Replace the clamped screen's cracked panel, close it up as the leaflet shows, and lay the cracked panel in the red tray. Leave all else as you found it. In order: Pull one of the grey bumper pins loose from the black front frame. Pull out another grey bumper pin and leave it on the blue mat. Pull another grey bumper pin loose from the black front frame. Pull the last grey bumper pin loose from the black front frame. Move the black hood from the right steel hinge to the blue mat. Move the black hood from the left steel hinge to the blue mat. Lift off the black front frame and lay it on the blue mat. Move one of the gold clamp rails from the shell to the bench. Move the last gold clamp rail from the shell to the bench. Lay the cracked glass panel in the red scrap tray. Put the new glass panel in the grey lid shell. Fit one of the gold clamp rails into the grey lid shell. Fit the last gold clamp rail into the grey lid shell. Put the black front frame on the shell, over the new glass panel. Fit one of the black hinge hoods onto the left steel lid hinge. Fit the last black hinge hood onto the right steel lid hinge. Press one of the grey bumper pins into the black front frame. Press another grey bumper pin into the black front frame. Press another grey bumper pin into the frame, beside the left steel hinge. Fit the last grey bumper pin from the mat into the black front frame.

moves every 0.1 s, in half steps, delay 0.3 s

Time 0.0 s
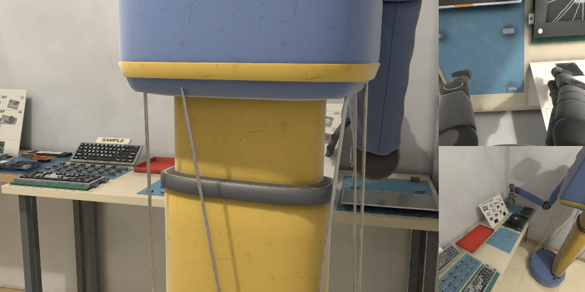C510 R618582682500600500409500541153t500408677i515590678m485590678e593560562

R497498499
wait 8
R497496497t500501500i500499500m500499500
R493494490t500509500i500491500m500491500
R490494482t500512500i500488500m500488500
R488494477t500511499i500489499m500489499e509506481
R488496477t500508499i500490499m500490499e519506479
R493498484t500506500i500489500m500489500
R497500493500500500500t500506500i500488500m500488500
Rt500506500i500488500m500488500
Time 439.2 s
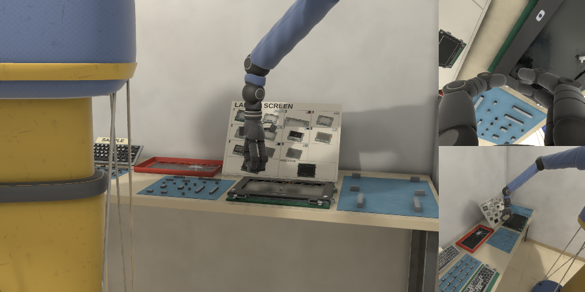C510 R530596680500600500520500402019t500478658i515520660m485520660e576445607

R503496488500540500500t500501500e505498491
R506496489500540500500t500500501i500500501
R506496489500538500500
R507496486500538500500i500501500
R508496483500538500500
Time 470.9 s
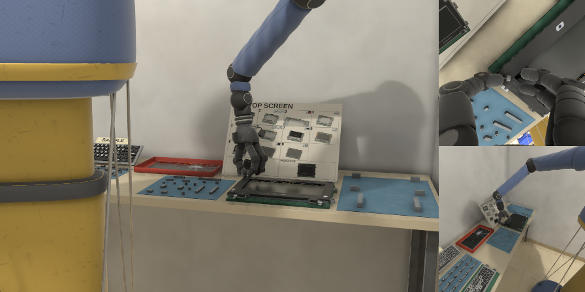C510 R527601684511597480546477414030t500473658i515525660m485526660e562449629

R500498496
hold
R498496496
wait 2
R497496499
R496494502
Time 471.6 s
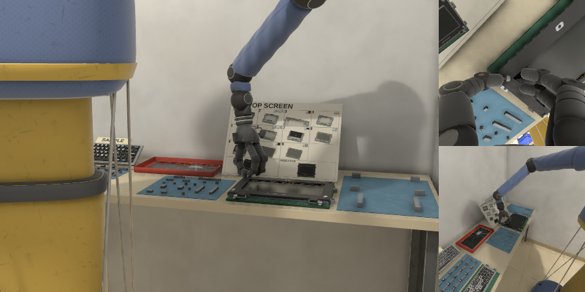C510 R528602684511597480546477414030t500473658i515525660m485526660e562449629

R496492500
R497490497
R499490494
R501492493
R502496490
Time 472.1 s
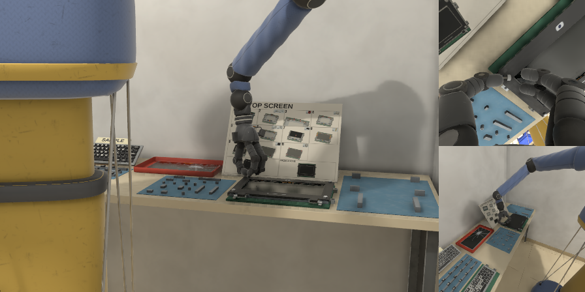C510 R527601684511597480546477414030t500473658i515525660m485526660e562449629

R502498490
R501498493
hold
R499496498
hold
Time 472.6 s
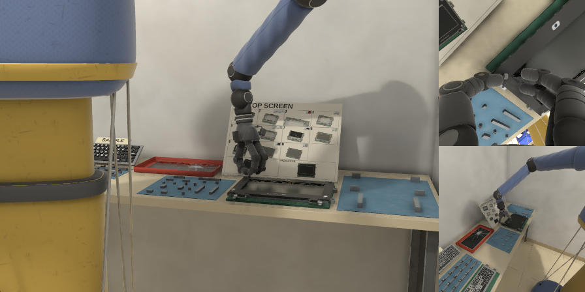C510 R528600683511597480546477414030t500473658i515525660m485526660e563449628

hold
R497496499
R497498499
R496500502
hold
R496498502
R498498501
R498500501
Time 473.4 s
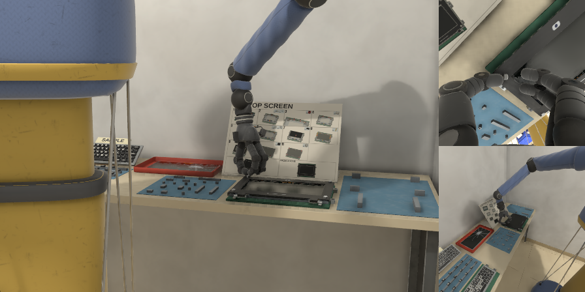C510 R528601683511597480546477414030t500473658i515525660m485526660e563449628

R497500499
hold
hold
hold
hold
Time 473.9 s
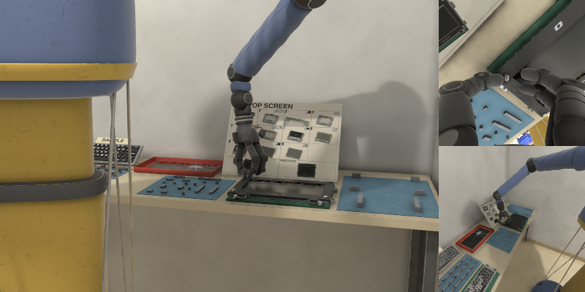C510 R528601684511597480546477414030t500473658i515525660m485526660e562449629

hold
R497498499
hold
hold
hold
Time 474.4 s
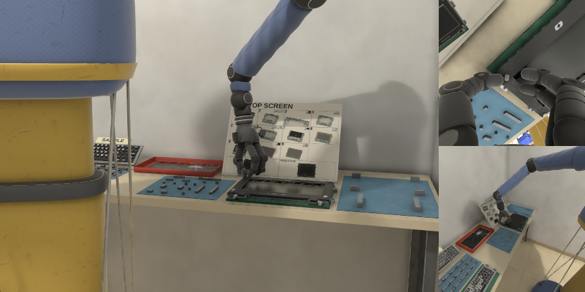C510 R528601684511597480546477414030t500473658i515525660m485526660e562449629

hold
hold
hold
hold
hold
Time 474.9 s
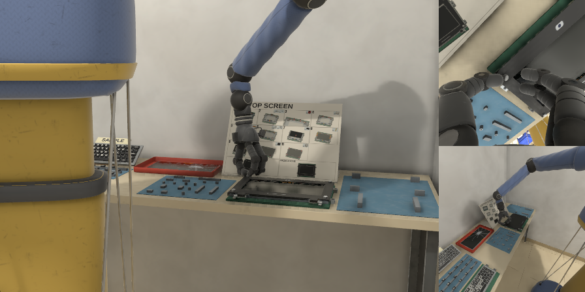C510 R527601684511597480546477414030t500473658i515525660m485526660e562449629

hold
hold
R498496501
R497496503
R495494504
R493490505
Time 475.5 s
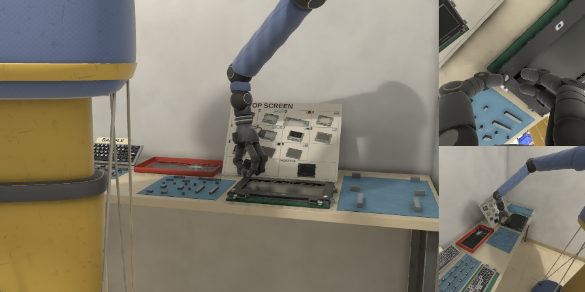C510 R527601684511597480546477414030t500473658i515525660m485526660e562449629

R495484502e496492506
R497480499
R497480497
R497482497t500505500i500496500m500496500
R497488499502508499500i500495500m500495500
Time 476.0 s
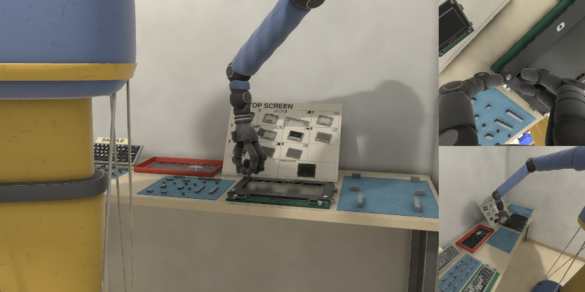C510 R527600685511597480546477414030t500473658i515525660m485526660e561449630

R500492500502518499500t500505500i500495500m500495500
R497496499504528498500i500496500m500495500
R497498499505534498500t500502500i500497500
R496498500505536498500t500499500i500499500m500499500
R495496502506538499500t500501499i500498499m500499499
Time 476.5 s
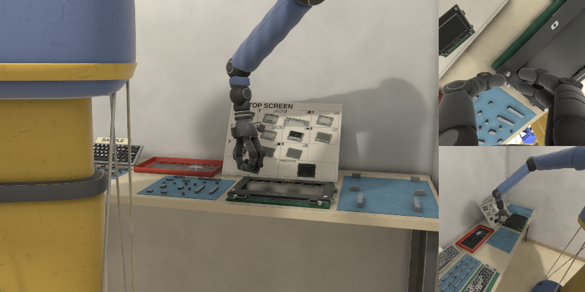C510 R526597685510598480541478411021t500478658i515521660m485521660e562447629

R495498502506540499500t500499500i500499500m500499500
R494498501506540499500t500501500i500498500m500498500
R494498501505538498500t500501501i500500501m500500501
R496498502505538498500e504502494
R495498502505538498500t500501500i500501500m500501500
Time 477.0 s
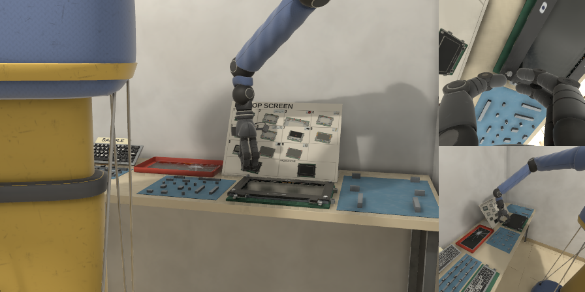C510 R526597686505598483509482402017t500479658i515518660m485518660e565449625

R496498502508538499500
R496498502508540499500
R499498498506540499500
R497498499505538498500
R498498501505538498500
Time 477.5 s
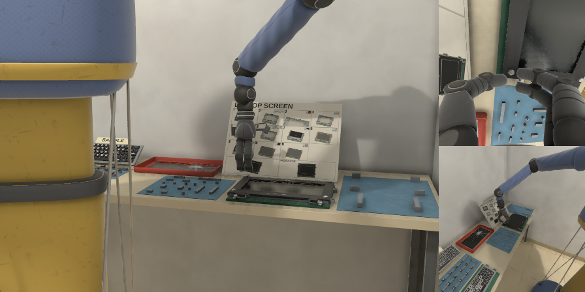C510 R525598687502599487474488404016t500480659i515518660m485518660e567450622

R496498502506538499500
R498498501506538499500
R500498500505540498500
R500498500505540498500
R500498500506538499500e505502491
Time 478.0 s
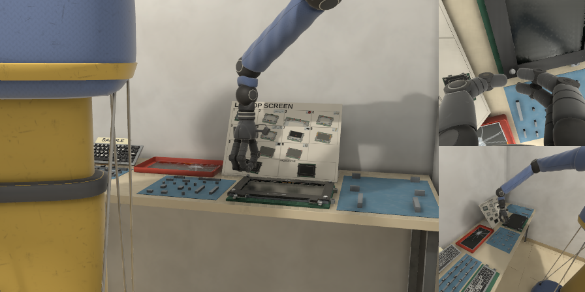C510 R525598688500600492442493419016t500480658i515518660m485518660e570451617

R500498500506538499500
R500498500505534498500
R499500498505530498500
R498498501504522498500
R497496499502512499500
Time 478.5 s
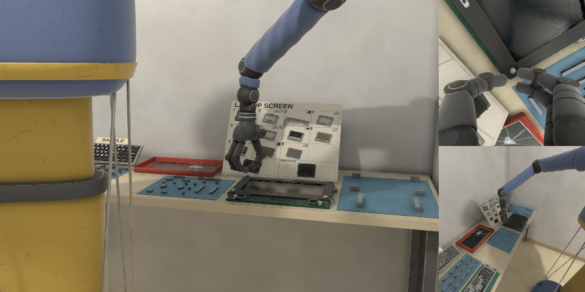C510 R525599689499600496419497441016t500480658i515518660m485518660e572452614

R499496498502506499500
hold
hold
hold
R515500500
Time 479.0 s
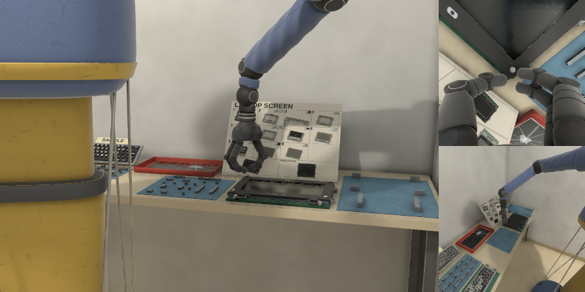C510 R525599689500600500409500459016t500480658i515518660m485518660e572452613

R529504501
R524506500
R508506499
R497506499
hold
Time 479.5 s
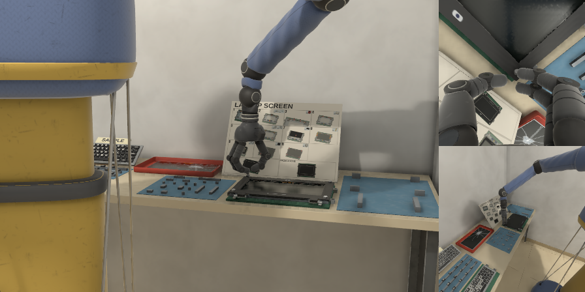C510 R528600689500600500409500459016t500480658i515518660m485518660e573452612

R496498502
R497496503
R495494504
R495494504
R495494504i500500501
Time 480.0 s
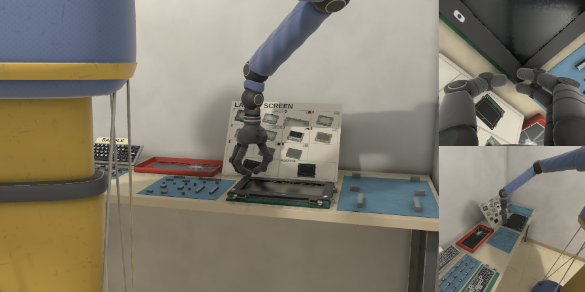C510 R529601690500600500409500459016t500480658i515518660m485518660e573453612

R496496506
R496496506
R495498504
R496500502
R497502499
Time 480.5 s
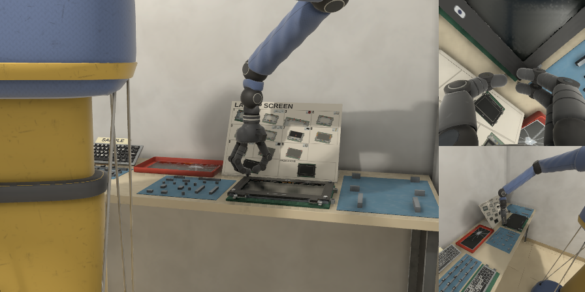C510 R529601691500600500409500459016t500480658i515518660m485518660e572453613

R499504498
R499506498i500502502
R497508499i500503503
R497510499
R499510498
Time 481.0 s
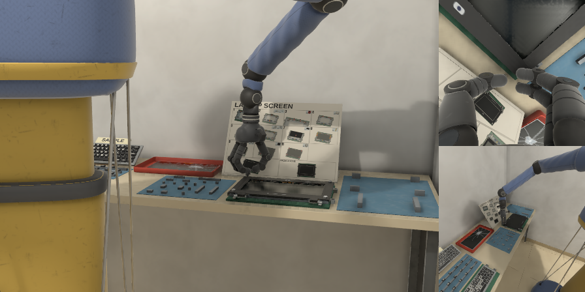C510 R528601692500600500409500459015t500480658i515516659m485518660e571453614

R499512498i500505505
Ri500506505
Ri500506506
Ri500507506
Ri500507507
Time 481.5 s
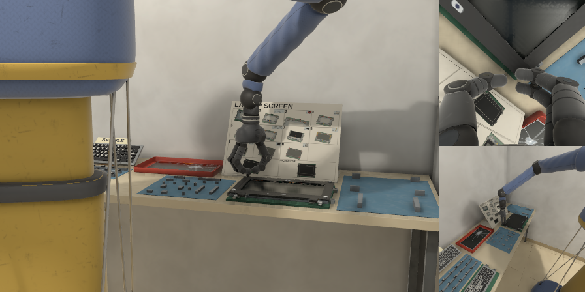C510 R528601692500600500409500459014t500480658i515515657m485518660e571454614

Ri500508507
R498508496i500508508
R498504496i500509508
R498498496
R498494496i500510509
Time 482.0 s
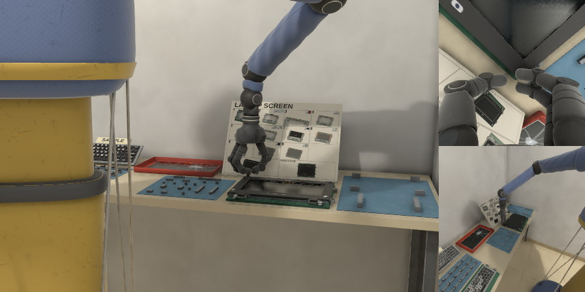C510 R528602692500600500409500459014t500480658i515515656m485518660e571454614

R498490495i500510508
R498490495
R495490493
R485492487i500506503e499498503
R475494483i500505503e499496503
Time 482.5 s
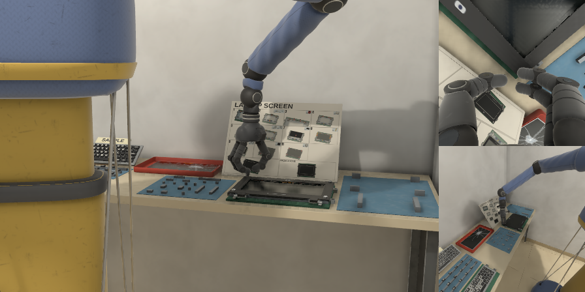C510 R528600693500600500409500459016t500480658i515520663m485518660e572453613

R480496485i500497497
Ri500494495
Ri500493495
Ri500495496
R500496500
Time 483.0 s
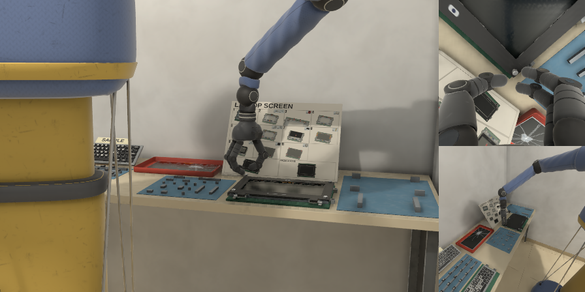C510 R525599690500600500409500459020t500480658i515526666m485518660e572452613

R507494510
R515492520
R513498514
R506504504
R499506498
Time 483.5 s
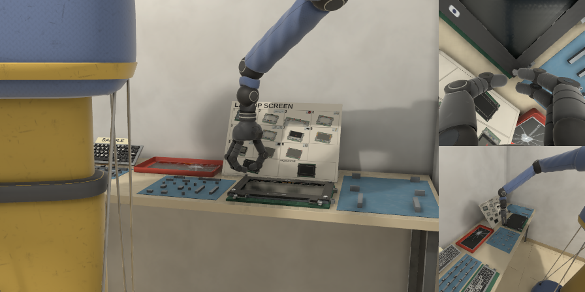C510 R526599691500600500409500459016t500480658i515519660m485518660e572452613

R497506497
R494506496
R494506496
R495506498
R497508497
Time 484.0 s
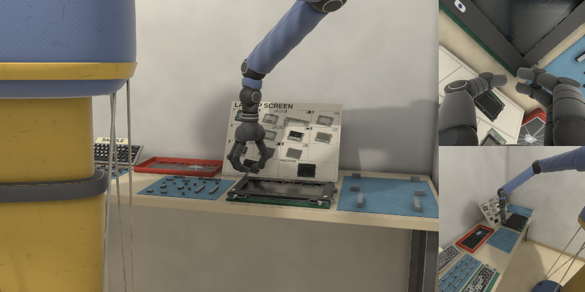C510 R528600693500600500409500459016t500480658i515518660m485518660e571453614

R497512497i500501502
R498514496i500502503
hold
hold
Ri500505505
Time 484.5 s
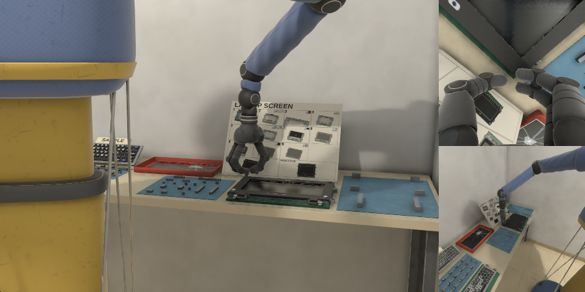C510 R527601693500600500409500459014t500480658i515516657m485518660e570454615

Ri500506505
Ri500507506
R497496499i500507506
R497488499i500508507
R497484499i500509507
R496480495t500496500i500511505m500503500
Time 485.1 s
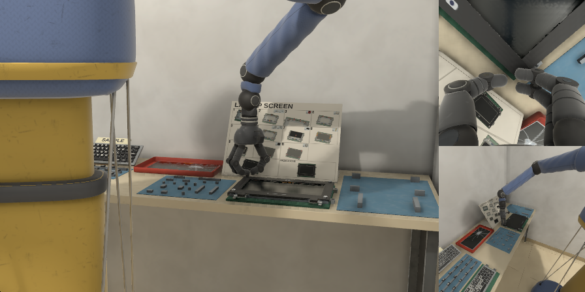C510 R527603692500600499409500459014t500480658i515514657m485518660e570454615

R490480487i500509502
R482480479i500501498m500503500
R486486482i500496496
Ri500495496
hold
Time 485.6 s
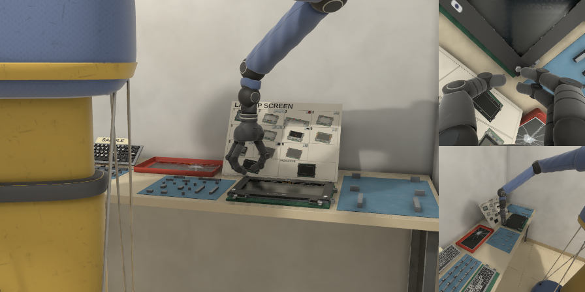C510 R526599692500600500409500459023t500478658i515526665m485520660e572453614

hold
R498488496i500499500
R499476494t500496500i500504500m500505500
R499470483500506500500t500488500i500512500m500513500
R502470469500512500500i500512500
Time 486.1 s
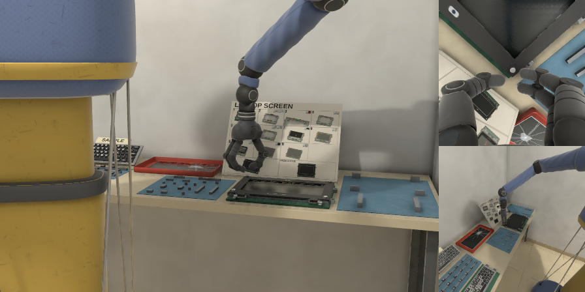C510 R525598690500600500409500459023t500476658i515522660m485522660e572452613

R506466445500522500500
R511460425500532500500t500497501
R512458412500536500500t500499501e539470429
R511456410498538501500e536470428
R511456410498538501500e534470424
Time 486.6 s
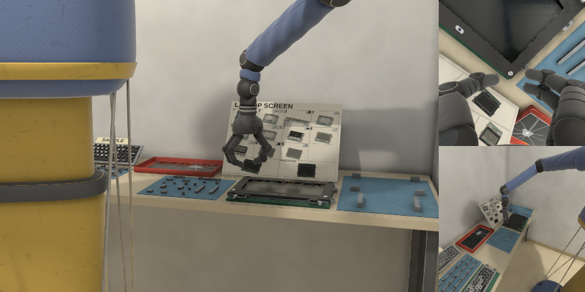C510 R526592684500600500406501467046t500465658i515534660m485534660e576449606

R511456410498538501500t500500499
R512458412498538501500
R512458412498538501500
R509462420498534501500
R507466431498528501500
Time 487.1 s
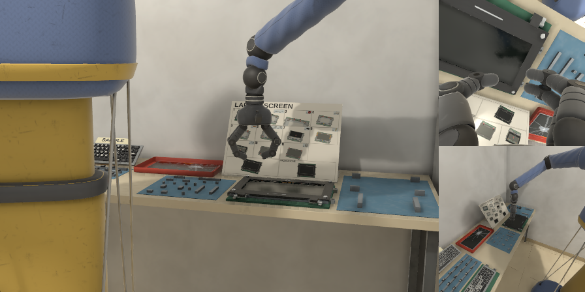C510 R529581661501600501400501500048t500464659i515535660m485535660e586441586

R505476452498518501500
R504484470500512500500
R501492487
hold
R497498499498500501500
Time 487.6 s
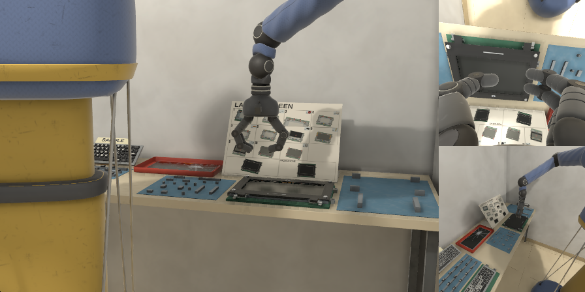C510 R532573643500600500404500527048t500464658i515535660m485535660e591435568

hold
R498496496
hold
hold
hold
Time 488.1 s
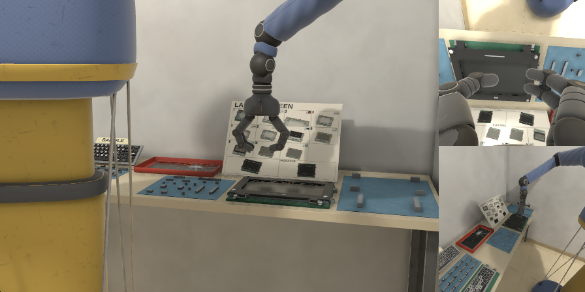C510 R532572641500600500405500530048t500464658i515535660m485535660e591435567

hold
hold
hold
hold
hold
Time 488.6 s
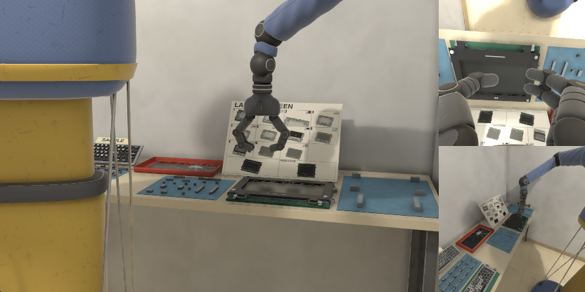C510 R532571641500600500405500530048t500464658i515535660m485535660e591435566

hold
hold
hold
hold
hold
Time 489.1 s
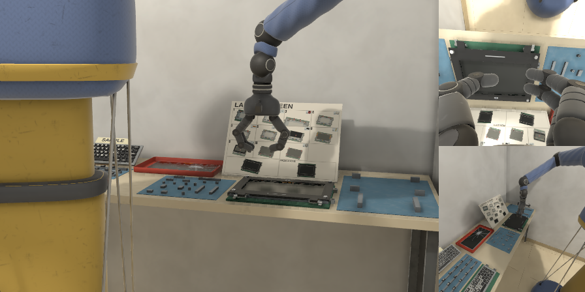C510 R532571641500600500405500530048t500464658i515535660m485535660e591435566

done
